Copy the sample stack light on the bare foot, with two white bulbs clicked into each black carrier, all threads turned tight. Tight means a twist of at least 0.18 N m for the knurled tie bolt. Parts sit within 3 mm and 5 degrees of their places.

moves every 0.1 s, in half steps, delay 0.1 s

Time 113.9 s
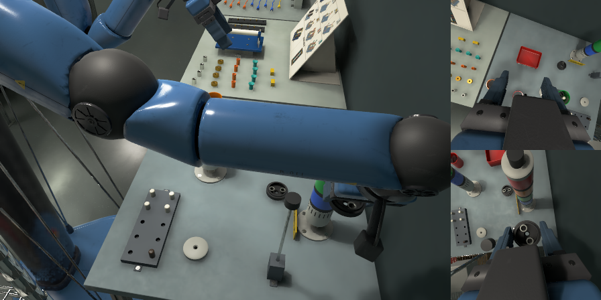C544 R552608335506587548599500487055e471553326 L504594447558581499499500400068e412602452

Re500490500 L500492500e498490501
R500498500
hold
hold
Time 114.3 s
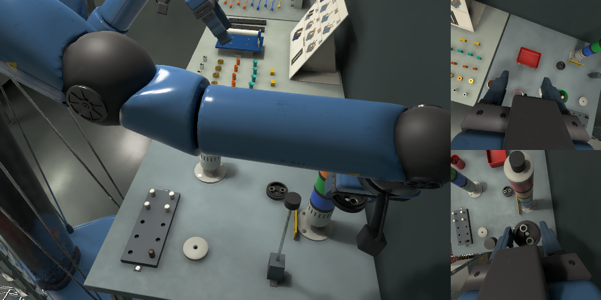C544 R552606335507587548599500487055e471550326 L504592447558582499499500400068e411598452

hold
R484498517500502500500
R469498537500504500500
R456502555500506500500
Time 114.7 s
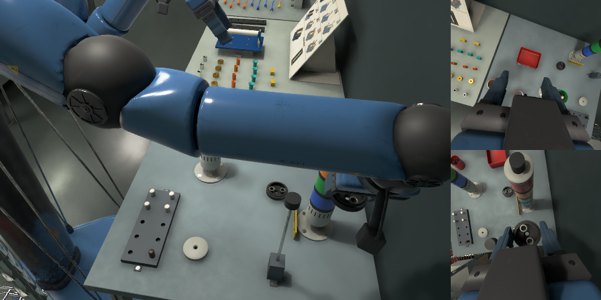C544 R551605336507587548599500486055e469553327 L504592447558582499499500400068e411599452

R448502568500508500500
R440504577501508502500
R437504580501508502500
R435506583501510502500
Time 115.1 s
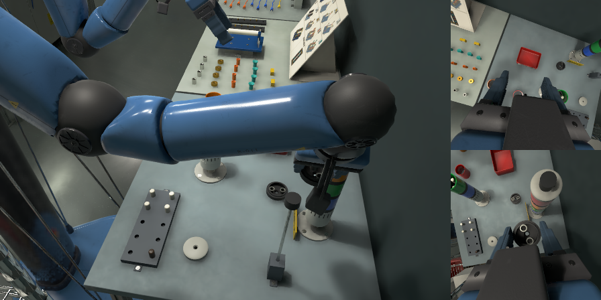C544 R540606350510588547598500480055e457571335 L504592447558582499499500400068e411599452

R435508583502510501500
R435508583502510499500
R437508582500508500500
R437508582501508502500
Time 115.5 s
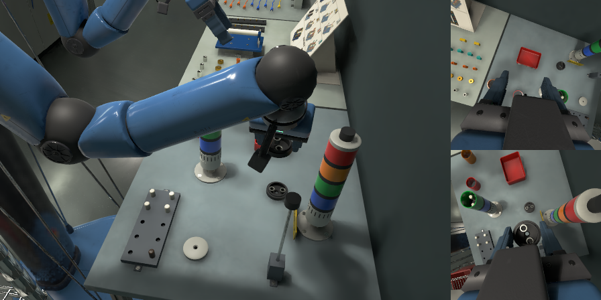C544 R526608368514588546596499472055e443584343 L504592447558582499499500400068e411599452

R437510582502510501500
R437512580502510499500
R437514580500508500500
R437516580500508500500
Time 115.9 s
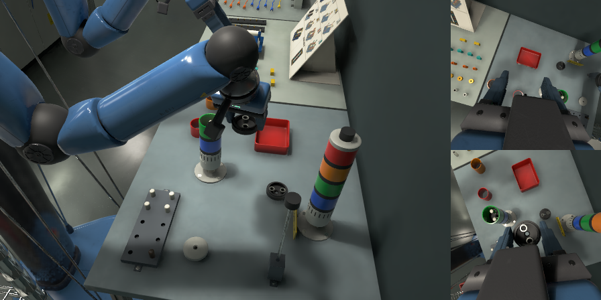C544 R512610387517587545594500465055e429591350 L504592448558582499499500400068e411599452

R438518578501510502500
R446524569502508501500
R456528555502506499500
R473532535500506500500
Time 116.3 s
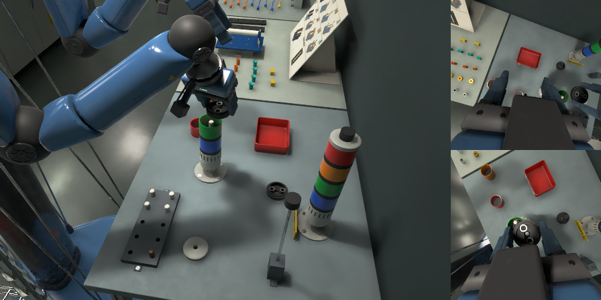C544 R499615403520588544591500459055e418595354 L504592448558581499499500400068e411599452

R488532516
R495522504
hold
hold
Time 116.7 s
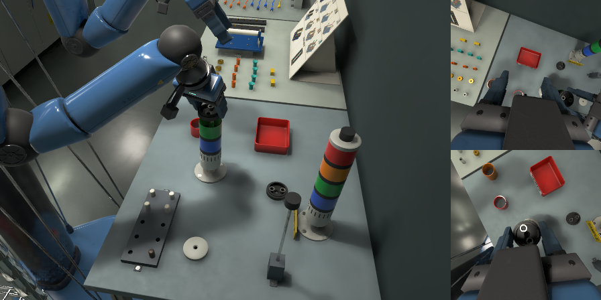C544 R495621408521588544590500456055e413596354 L504592447558581499499500400068e411599452

hold
R501508502
R503518503501500498500
R501518502
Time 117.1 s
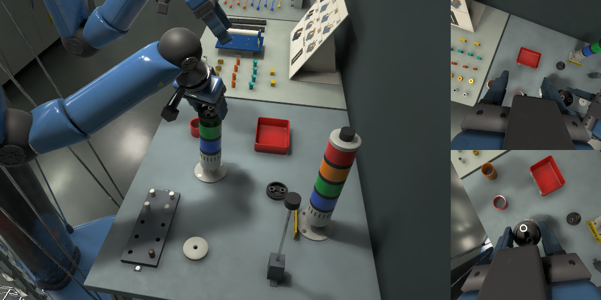C544 R495622409521587544590500456055e413596353 L504592447558581499499500400068e411599452

R500514500
R500512500
R500508500
R500504500
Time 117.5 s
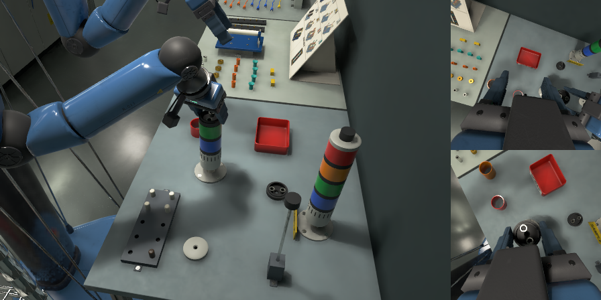C544 R495626409522587544590499456055e412597353 L504592447558581499499500400068e411599452

hold
hold
R500502500500500500513
hold
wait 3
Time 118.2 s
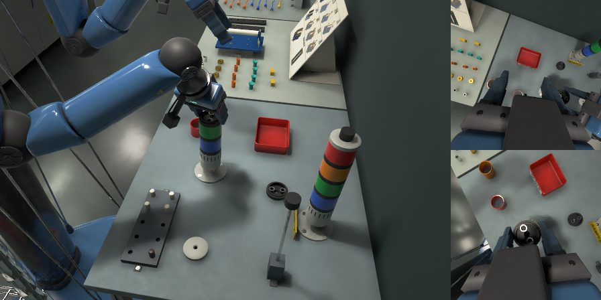C544 R495626409522587544590499456056e412597353 L504592447558581499499500400068e411599452

hold
R498488499 L498508507
R498470499 L495526518501500502500
R491464492498502501500 L493548531500502506500
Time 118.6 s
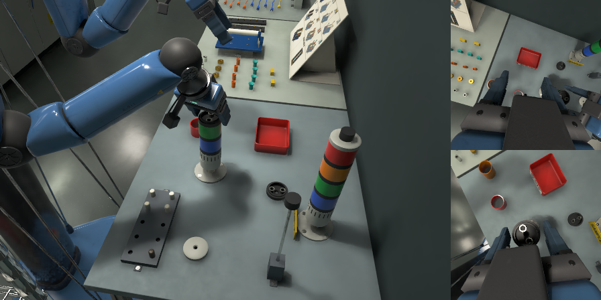C544 R495625409522587544590500456068e411597353 L504593448558582499499500400068e410599452

R480468481497506503500 L490564541500504506500
R462486466495508504500 L489576547500506506500
R447510449493510504500 L487584552500504508500
R438532442491512505500 L485586555501504510500
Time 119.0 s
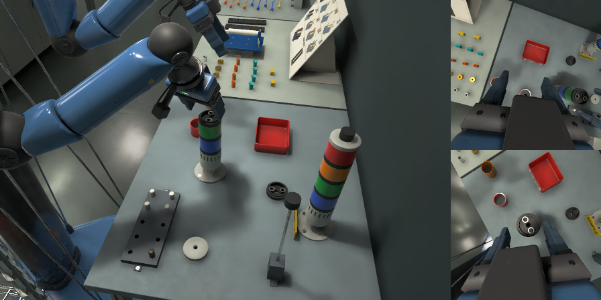C544 R490619404522588541588500453068e409597352 L502607457554584498496499400068e402599452

R438542440491512505500 L487588554501506510500
R441548443493512504500 L489588554502504508500
R444552446494514506500 L489590554502504508500
R445556450492514507500 L487592552501504510500
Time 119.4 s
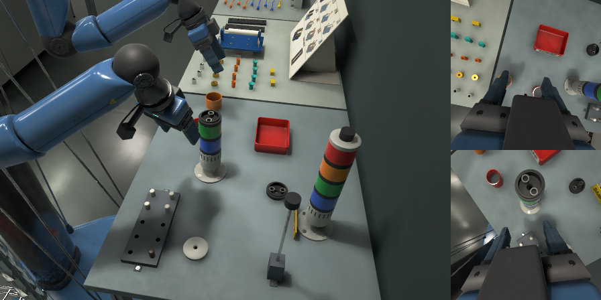C544 R477628391523591534584500445068e392599345 L499627469548588496493500400068e398599451

R447560451492512507500 L488590550501504510500
R450564453492512507500 L491586545503504510500
R452568454492514507500 L491578538502504508500
R459568462494512506500 L492564528502504506500
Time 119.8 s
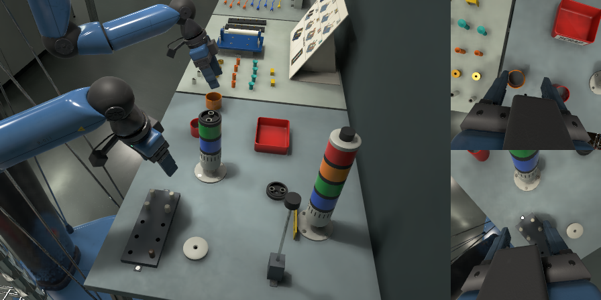C544 R465641380521594526578500437068e378598340 L497647480541591495489499401068e399599451

R470566471493510504500 L495550516502502506500
R481556481495508504500 L498532507
R488544489497506503500 L501512502
R494528494497506503500
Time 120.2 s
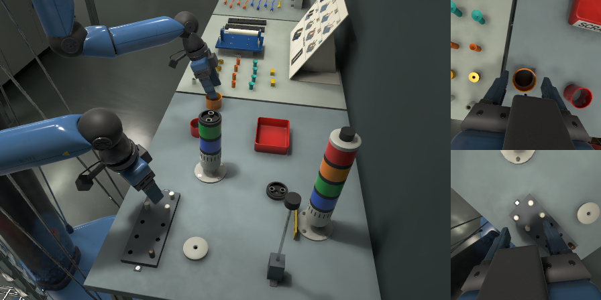C544 R458656373519596520572500431068e371596338 L495659484537593495487500401068e402599452

R498512499
R500502500500500500500
hold
hold
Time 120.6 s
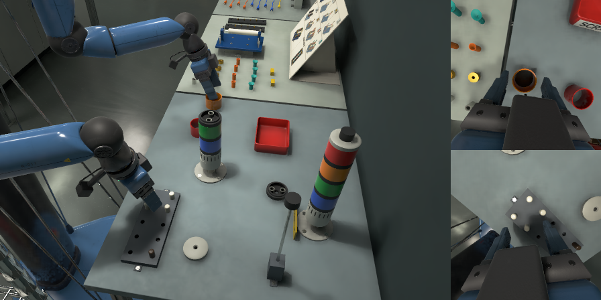C544 R457660373518597518570500429068e371596338 L496659484537593495487500401068e402599452

R500498500500500500460
hold
R500500500
hold
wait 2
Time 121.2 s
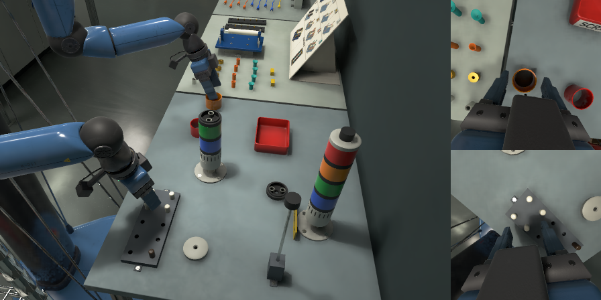C544 R457660373518597518570500429052e371596338 L495659484537593495487500401068e402599452

hold
hold
R500510500
R500528500
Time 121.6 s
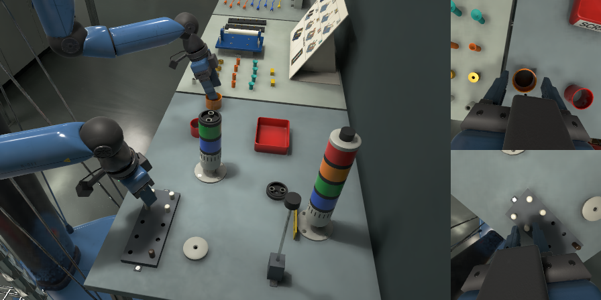C544 R457660373518597518570500429028e371596338 L495659484537593495487500401068e402599452

R500534500
R500530500
R500520500
hold
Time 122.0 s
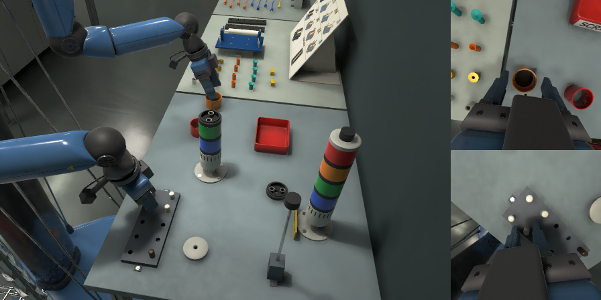C544 R458666373518597518571500429028e372596338 L495659484537593495487500401068e402599452

hold
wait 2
R500500500500500500472
hold
hold
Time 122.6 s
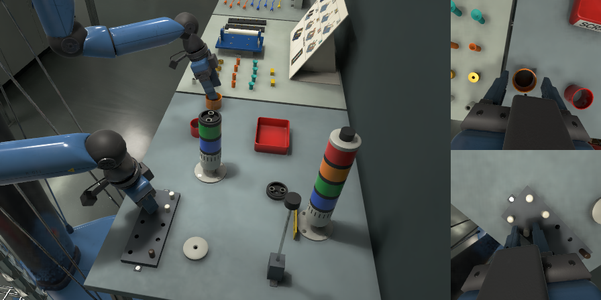C544 R457667373518597518570500429028e372596338 L495659484537593495487500401068e402599452

hold
hold
hold
R500492500
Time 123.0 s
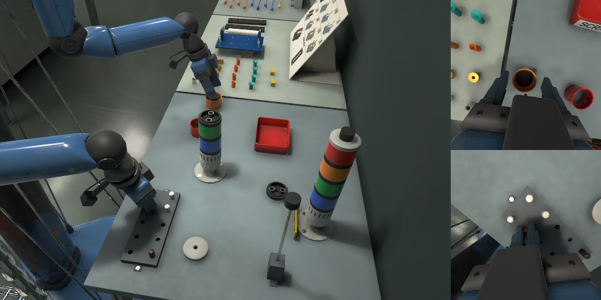C544 R458667373518597518571500429011e372596338 L495659484537593495487500401068e402599452

R500478500
R506462505
R515448516500498500500
R530436530500496500500
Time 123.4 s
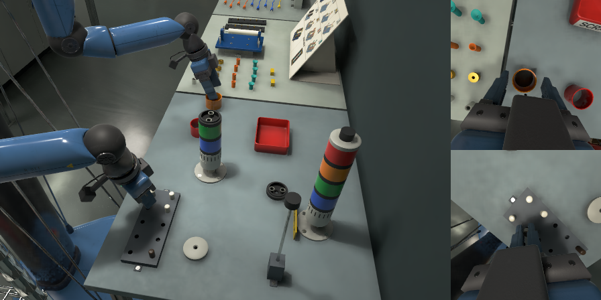C544 R458662373518597518570500429011e372596338 L495659484537593495487500401068e402599452

R540424542500494500500
R546418547500494500500
R548418548501494502500
R551420549501494502500
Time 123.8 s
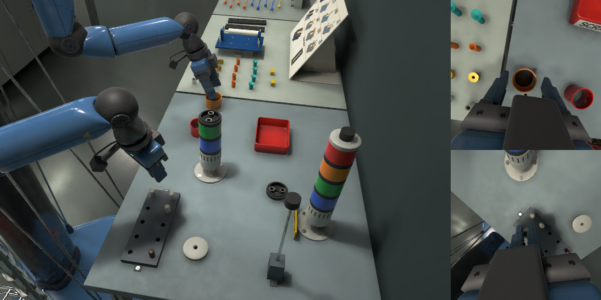C544 R466646381518597519573500432011e382598341 L495659484537593495487500401068e402599452

R551420551500496500500
R552422553500496500500
R552424553500494500500
R552426555500494500500
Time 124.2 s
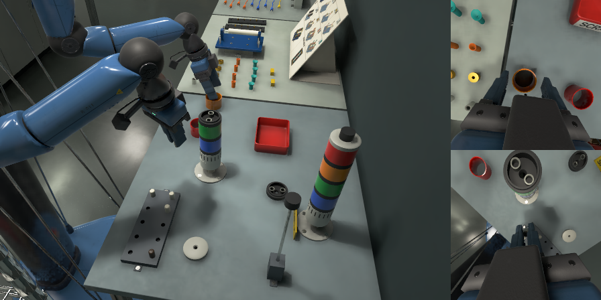C544 R477628393517597519575500434011e400599348 L496659484537593495487500401068e402599452

R557430558500496500500
R557446556500496500500
R552470553502496499500
R538496541502496499500
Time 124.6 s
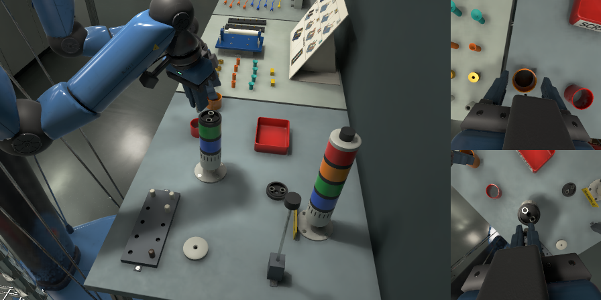C544 R490614405516597520578500437011e418594359 L496659484537593495487500401068e402599452

R519522519
R505528503
R499514498
hold
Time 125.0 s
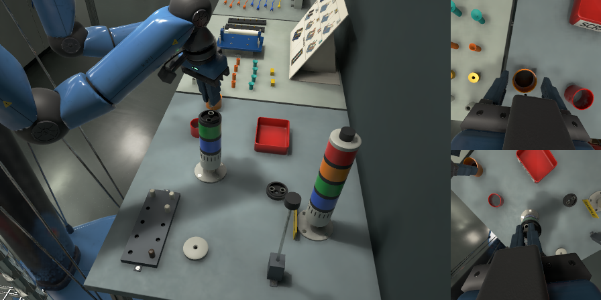C544 R495616411516597521579500439011e423592362 L496659484537593495487500401068e402599452

hold
hold
R501510502
R499520502
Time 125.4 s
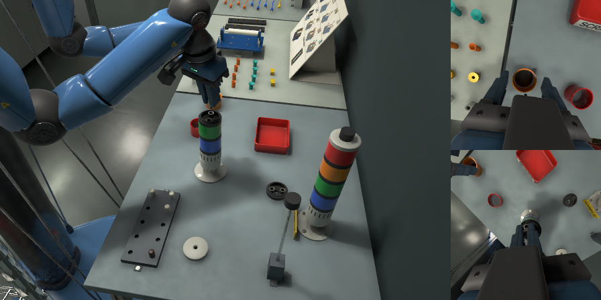C544 R495617411516597521579500439011e422592362 L495659484537593495487500401068e402599452

R498522501
R500520500
R500518500
R500516500
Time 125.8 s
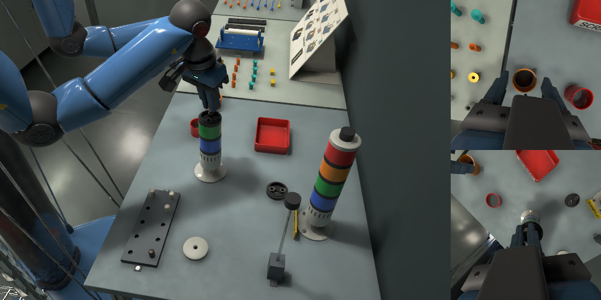C544 R495621411516597521579500439011e421593362 L495659484537593495487500401068e402599452

R501514502
R500520500
R500520500
L502502501
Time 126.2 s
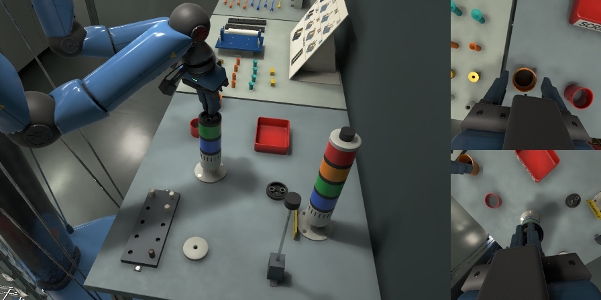C544 R495623411517596521579500439011e421593361 L495659484537593495487500401068e402599452

R500506500
R500496500
R500494500
hold
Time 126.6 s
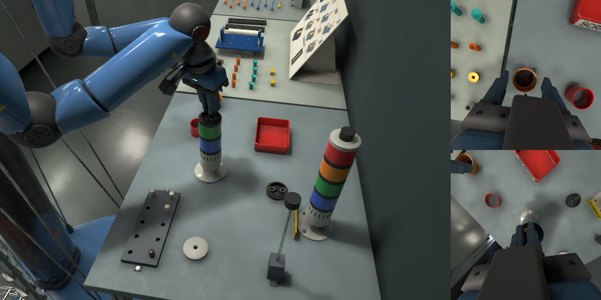C544 R495623411516597521579500439011e421593361 L495659484537593495487500401068e402599452

hold
hold
hold
hold
